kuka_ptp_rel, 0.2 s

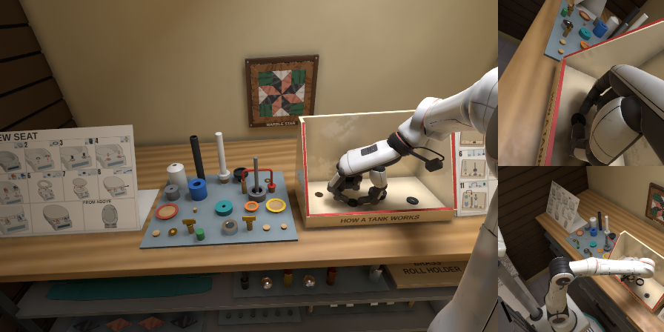R joints 24 10 106 13 87 -136, 525 -65 37, 0 1 -100, 31 95 1, 9, tips 24 44 155, 25 87 157, 9 63 92, -14 60 82, -31 59 75. Torso joints 357. Base. Camera -14 215 531, 84 1 -54, -2 -100 -5

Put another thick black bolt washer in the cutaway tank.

PTP_REL {A1 -0.01, A2 0.23, A3 0.20, A4 0.26, A5 -0.44, A6 -0.11}
GRIP(0.0)
